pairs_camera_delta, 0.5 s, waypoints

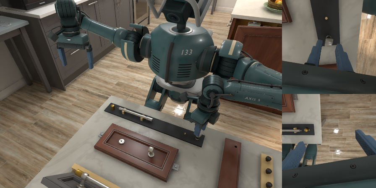R -260 -122 750, 0 84 54, -97 -14 20, 110. L 225 137 701, 2 76 65, 72 -47 52, 30. Base. Camera 627, -2 -76 -65

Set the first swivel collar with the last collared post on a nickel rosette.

R: position x=+0 y=+0 z=+0 | L: position x=+1 y=+21 z=+18 rotation rx=-0.1 ry=+0.6 rz=+0.5 | base forward=+0 left=+0 turn_left=+0.0
